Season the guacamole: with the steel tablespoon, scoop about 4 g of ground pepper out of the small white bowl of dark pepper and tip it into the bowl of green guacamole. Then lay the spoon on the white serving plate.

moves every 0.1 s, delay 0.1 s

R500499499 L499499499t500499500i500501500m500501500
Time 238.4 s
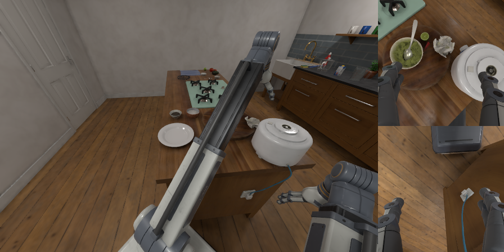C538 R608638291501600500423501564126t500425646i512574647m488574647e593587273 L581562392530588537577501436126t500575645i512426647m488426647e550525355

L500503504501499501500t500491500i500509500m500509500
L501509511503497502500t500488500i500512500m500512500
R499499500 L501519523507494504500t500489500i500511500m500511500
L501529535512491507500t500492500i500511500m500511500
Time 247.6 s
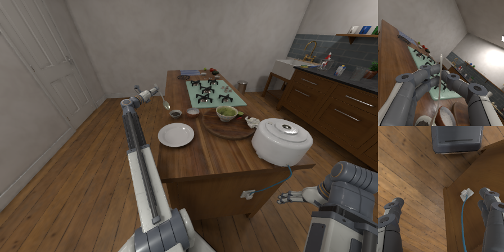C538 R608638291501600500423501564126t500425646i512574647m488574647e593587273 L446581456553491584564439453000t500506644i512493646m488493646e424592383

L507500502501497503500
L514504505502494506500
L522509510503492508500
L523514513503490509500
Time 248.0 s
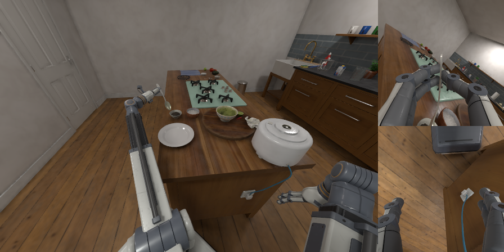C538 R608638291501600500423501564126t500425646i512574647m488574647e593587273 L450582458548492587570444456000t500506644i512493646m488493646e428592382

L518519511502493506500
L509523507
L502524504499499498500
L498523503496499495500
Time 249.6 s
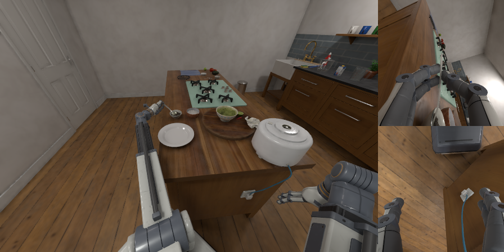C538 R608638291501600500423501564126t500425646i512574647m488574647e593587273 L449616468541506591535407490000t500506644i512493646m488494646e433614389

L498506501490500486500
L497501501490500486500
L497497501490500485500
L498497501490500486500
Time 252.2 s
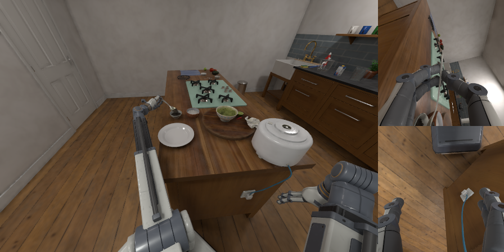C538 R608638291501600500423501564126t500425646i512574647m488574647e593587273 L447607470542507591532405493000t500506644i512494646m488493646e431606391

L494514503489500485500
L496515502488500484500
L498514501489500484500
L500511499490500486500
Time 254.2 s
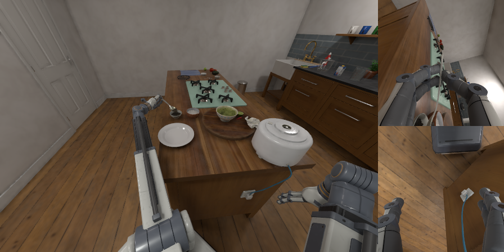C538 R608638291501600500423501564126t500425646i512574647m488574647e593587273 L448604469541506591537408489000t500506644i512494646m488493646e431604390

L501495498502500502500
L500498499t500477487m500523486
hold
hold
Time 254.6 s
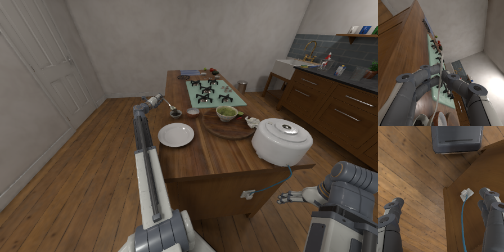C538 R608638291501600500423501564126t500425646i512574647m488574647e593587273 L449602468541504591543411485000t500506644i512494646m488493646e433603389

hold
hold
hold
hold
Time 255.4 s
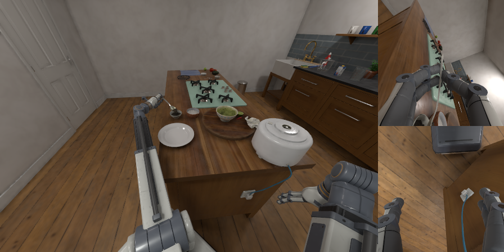C538 R608638291501600500423501564126t500425646i512574647m488574647e593587273 L449602468541504591543411485000t500506644i512494646m488493646e433603389

L491517505489500485500
L491520506488500483500
L493521504487500481500
L496520502487500481500
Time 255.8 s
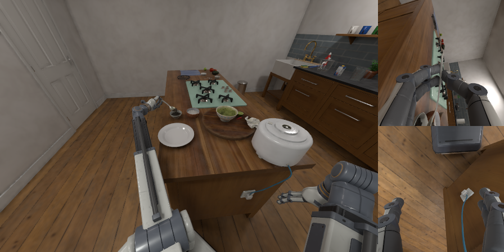C538 R608638291501600500423501564126t500425646i512574647m488574647e593587273 L446609470542509590524403498000t500506644i512494646m488493646e429607392

L499517499487500482500
L504512498487500483500
L512497500492501489500
L522482503497502495500
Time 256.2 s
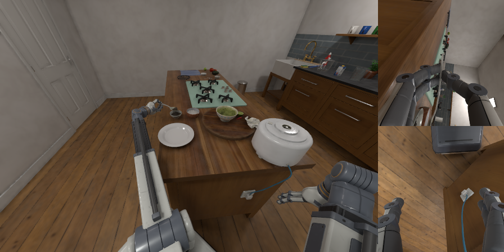C538 R608638291501600500423501564126t500425646i512574647m488574647e593587273 L445618471545514588498401517000t500506644i512494646m488493646e427611394

L534474505499504499500
L544473506500505500500
L551478506501506500500
L554484505501506499500
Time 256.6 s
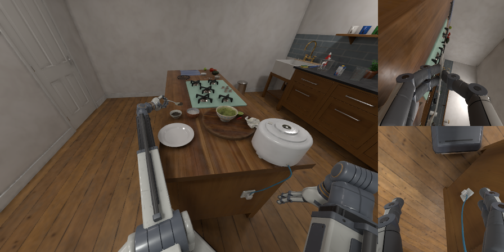C538 R608638291501600500423501564126t500425646i512574647m488574647e593587273 L459609473550515585495402520000t500506644i512494646m488493646e436603397

L555490504500506499500
L556494502500506500500
L556496500500506500500
L556496499500507500500
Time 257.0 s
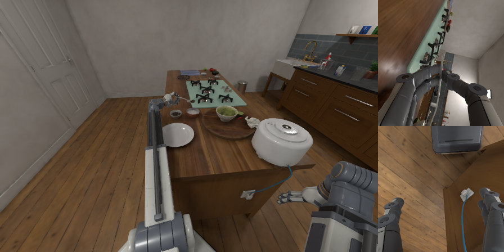C538 R608638291501600500423501564126t500425646i512574647m488574647e593587273 L482605475558514581496402520000t500506644i512494646m488493646e452600401

L556496497500507500500
L556497495500507500500
L556497493501506500500
L555497492501506499500
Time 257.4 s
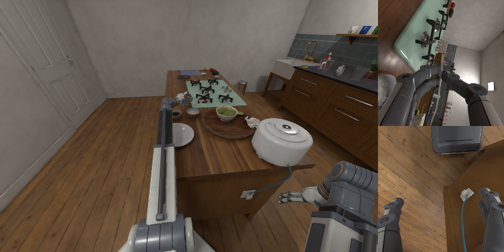C538 R608638291501600500423501564126t500425646i512574647m488574647e593587273 L507604474565515574498402521000t500506644i512494646m488493646e469599403

L555497490500506499500
L554498489500506500500
L549498489500506500500
L541497490501505501500
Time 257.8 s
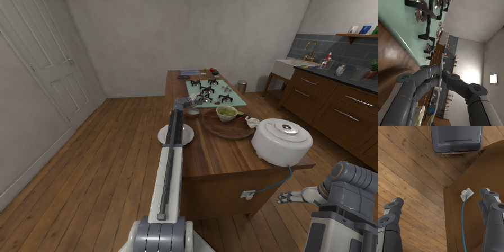C538 R608638291501600500423501564126t500425646i512574647m488574647e593587273 L530604470571514569499402520000t500506644i512494646m488493646e485599403

L525490493505503504500
L512482496511502507500
L503473498519501512500
L502467497524500515500
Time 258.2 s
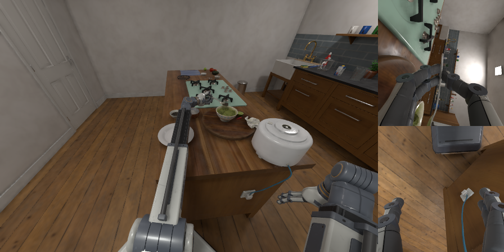C538 R608638291500600500423501564126t500425646i512574647m488574647e593587273 L542600467574513566506401512000t500506644i512494646m488493646e494597402

L505465492526500517500
L507466488526500517500
L510468483527500517500
L512470479527500517500
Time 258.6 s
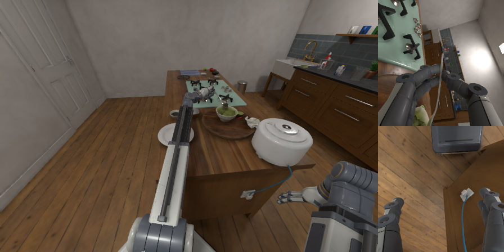C538 R608638291500600500423501564126t500425646i512574647m488574647e593587273 L545587464572505569529407476000t500506644i512494646m488493646e497589398

L516473475527500517500
L518475472526500517500
L519479470526500517500
L519482469525500516500
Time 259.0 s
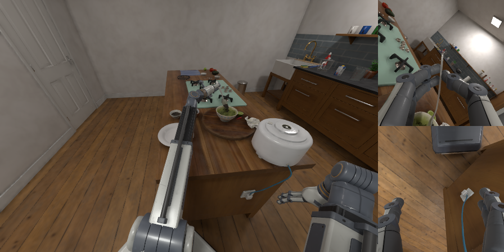C538 R608638291500600500423501564126t500425646i512574647m488574647e593587273 L551575454572496569550434444000t500506644i512494646m488493646e502585389

L515488474520500513500
L512493481514500510500
L506496490508501505500
hold
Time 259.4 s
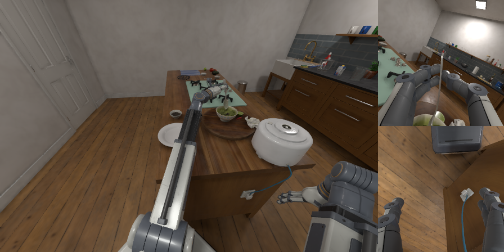C538 R608638291500600500423501564126t500425646i512574647m488574647e593587273 L557570444573490567560464429000t500507644i512494646m488493646e507584380

hold
hold
hold
hold
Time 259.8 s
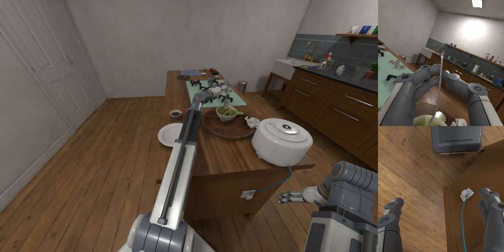C538 R608638291500600500423501564126t500425646i512574647m488574647e593587273 L558570443574489566560466427000t500507644i512494646m488493646e507584379

hold
L499499499
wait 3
L500489498
L499481498
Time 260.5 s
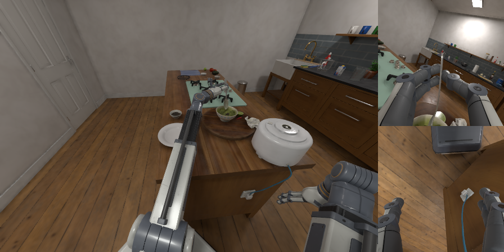C538 R608638291500600500423501564126t500425646i512574647m488574647e593587273 L558570443574489566560466427000t500507644i512494646m488493646e507585379

L495479496498501503500
L490484495495503506500
L480499493490504510500
L469516492484504514500
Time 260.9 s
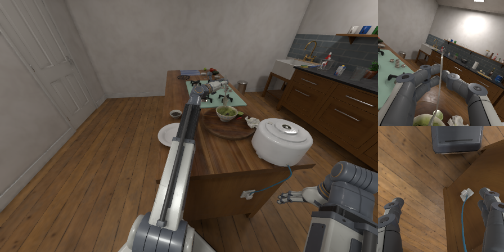C538 R608638291500600500423501564126t500425646i512574647m488574647e593587273 L555564442576497565560466427000t500507644i512494646m488494646e504576379

L459526490480501516500
L453530489477498516500
L451531489477495515500
L450529489477493514500
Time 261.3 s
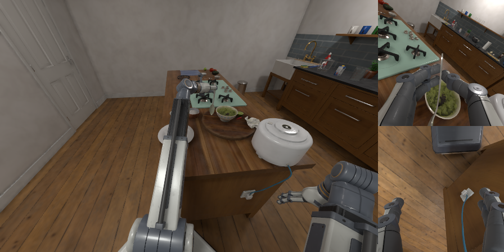C538 R608638291500600500423501564126t500425646i512574647m488574647e593587273 L537576438573533560568460439000t500507644i512494646m488493646e492568379

L450528487478491512500
L449527486478489511500
L449526485478488511500
L450525484479487510500
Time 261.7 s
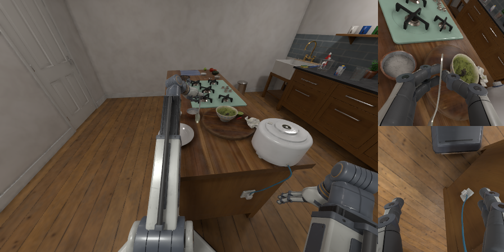C538 R608638291500600500423501564126t500425646i512574647m488574647e593587273 L515590432556563554583457463000t500507644i512494646m488493646e481564377

L450525482479486510500
L451524480479485509500
L451523478479484509500
L452524476480483509500
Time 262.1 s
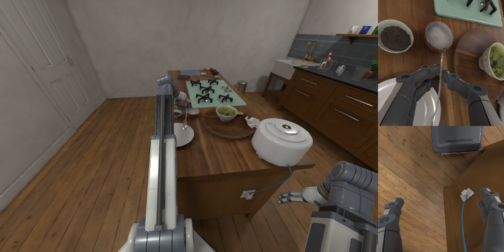C538 R608638291500600500423501564126t500425646i512574647m488574647e593587273 L493601424536584541593463495000t500507644i512494646m488493646e473562377

L457526476482484508500
L464527478484486506500
L478524486489491504500
L490519493495496502500
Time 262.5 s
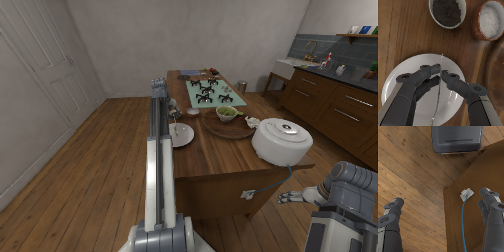C538 R608638291500600500423501564126t500425646i512574647m488574647e593587273 L475613415520595525594474524000t500507644i512494646m488493646e466565377

L497511497498499501500
hold
hold
hold
hold
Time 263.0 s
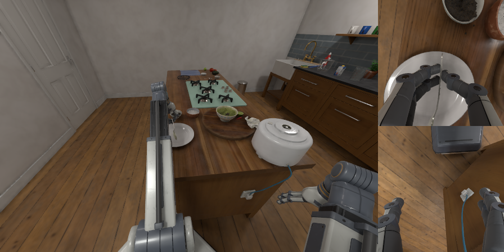C538 R608638291501600500423501564126t500425646i512574647m488574647e593587273 L474617414518596522593476527000t500507644i512494646m488493646e465569378

hold
L501498500
hold
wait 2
L500504500
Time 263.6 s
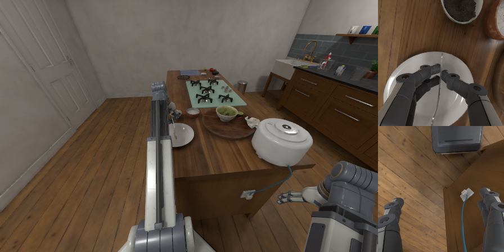C538 R608638291500600500423501564126t500425646i512574647m488574647e593587273 L474617414518596522594476526000t500507644i512494646m488493646e466569378

L501511500
L501514500
L501514500
L500511500
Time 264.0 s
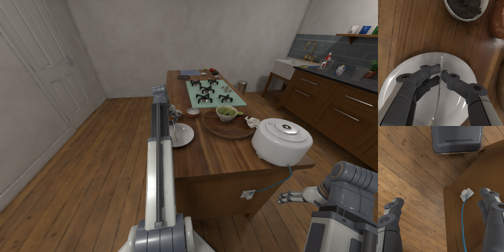C538 R608638291500600500423501564126t500425646i512574647m488574647e593587273 L474622414518596522594476527000t500507644i512494646m488493646e466573378

L500508499
hold
L500500499
hold
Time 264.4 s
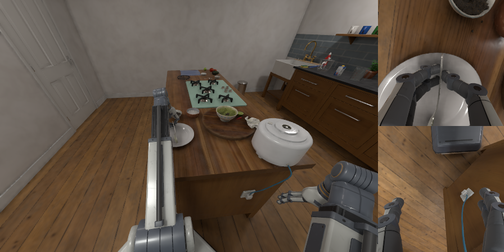C538 R608638291501600500423501564126t500425646i512574647m488574647e593587273 L474626414518596522594476526000t500507644i512494646m488493646e466576378

hold
L500497499t500488495i500511495m500512494
L500495499t500501500i500501500m500501500
L500495499t500501500i500499500m500499500
L500494500t500502500i500497500m500498500
L500488500t500503499i500496499m500497499
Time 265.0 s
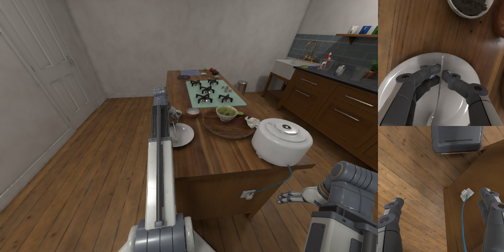C538 R608638291500600500423501564126t500425646i512574647m488574647e593587273 L474625414518596523594476526000t500509645i512493646m488492646e466575378

L499479499t500508500i500491500m500492500
L499466498t500518500i500484501m500482500
L498453499t500517501i500483501m500482501
L498447498m500488500
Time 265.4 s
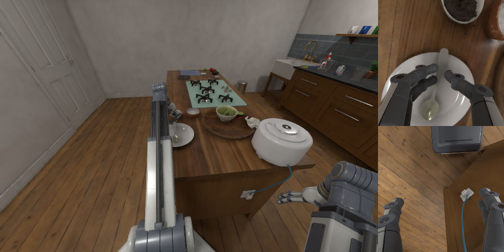C538 R608638291501600500423501564126t500425646i512574647m488574647e593587273 L474616414518596522594476526016t500517645i512484646m488484646e466568378

L497449496
L498461495
L499474496
L500487497
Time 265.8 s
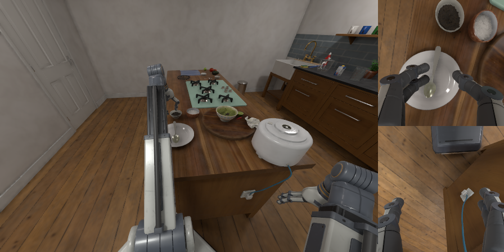C538 R608638291501600500423501564126t500425646i512574647m488574647e593587273 L473596413518596523593477527039t500529646i512472647m488472646e465551379

L500494499
hold
hold
hold
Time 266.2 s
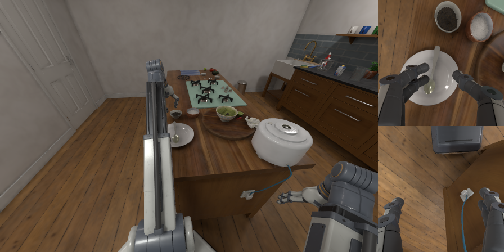C538 R608638291500600500423501564126t500425646i512574647m488574647e593587273 L473593413518596522593476527040t500529646i512472647m488472646e465548378

hold
hold
hold
L500499499
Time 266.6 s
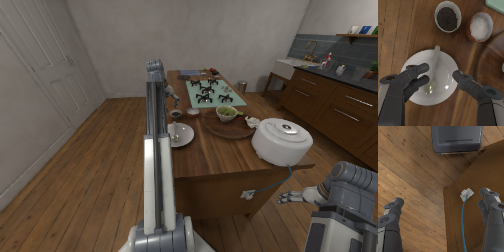C538 R608638291501600500423501564126t500425646i512574647m488574647e593587273 L473593413518596522593476527040t500529646i512472647m488472646e465548378

hold
hold
hold
hold
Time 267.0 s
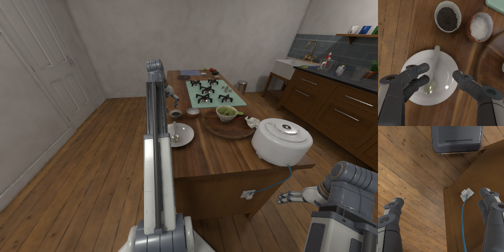C538 R608638291501600500423501564126t500425646i512574647m488574647e593587273 L473593413518596522593476527040t500529646i512472647m488472646e465548378

done
